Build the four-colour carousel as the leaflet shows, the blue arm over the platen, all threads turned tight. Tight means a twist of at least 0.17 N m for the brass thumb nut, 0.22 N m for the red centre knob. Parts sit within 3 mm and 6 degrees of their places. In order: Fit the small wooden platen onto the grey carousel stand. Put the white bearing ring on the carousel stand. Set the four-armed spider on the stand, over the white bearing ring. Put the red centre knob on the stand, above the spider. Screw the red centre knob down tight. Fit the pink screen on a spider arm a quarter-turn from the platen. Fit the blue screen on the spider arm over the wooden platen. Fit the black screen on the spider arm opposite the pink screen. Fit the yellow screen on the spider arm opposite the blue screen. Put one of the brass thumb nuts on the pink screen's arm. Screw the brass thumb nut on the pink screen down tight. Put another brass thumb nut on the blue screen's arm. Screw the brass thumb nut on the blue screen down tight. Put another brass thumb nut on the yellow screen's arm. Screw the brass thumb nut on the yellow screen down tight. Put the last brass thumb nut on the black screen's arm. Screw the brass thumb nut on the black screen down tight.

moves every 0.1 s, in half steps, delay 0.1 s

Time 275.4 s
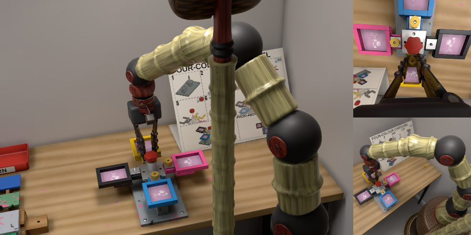C533 R463738573501600499404500471023e524619503

R503496497500530500500
R503496497500530500500
R503496497500530500500
R503496497500530500500
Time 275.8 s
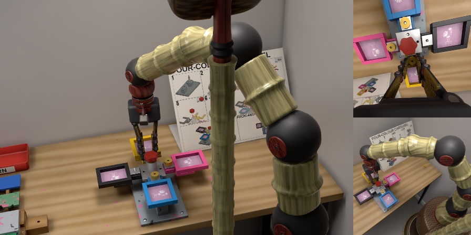C533 R463738573501600499400501494023e524619503

R503496497500530500500
R504496499500530500500
R504496499500530500500
R504498499500528500500
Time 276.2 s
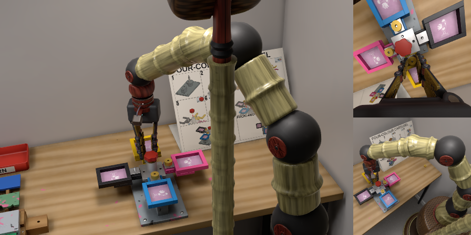C533 R463738573500600499401501515023e524619503

R504498499500522500500
R504498499500516500500
R504496499500512500500
R504496499500512500500
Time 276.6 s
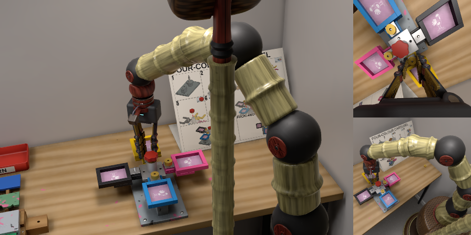C533 R463738573500600499404500530024e524619503

R504496499501510499500
R503496497500510500500
R503496497500518500500
R503496497500526500500
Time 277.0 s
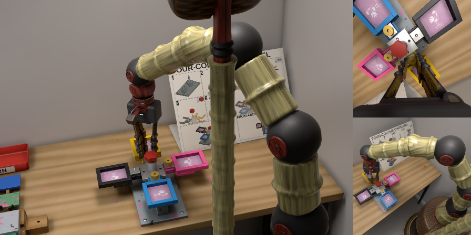C533 R463738573500600499408500538023e525619503

R501496496500528500500
R503496497500528500500
R503496497500522500500
R503496497500514500500
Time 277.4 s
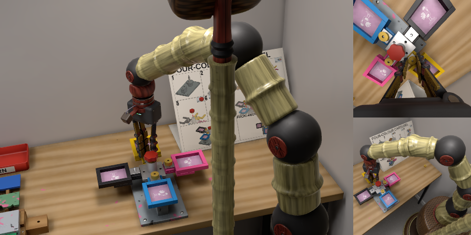C533 R463738573500600499417501556023e525619503

R503496497500510500500
R503496497500510500500
R503496497500510500500
R503496497499512499500
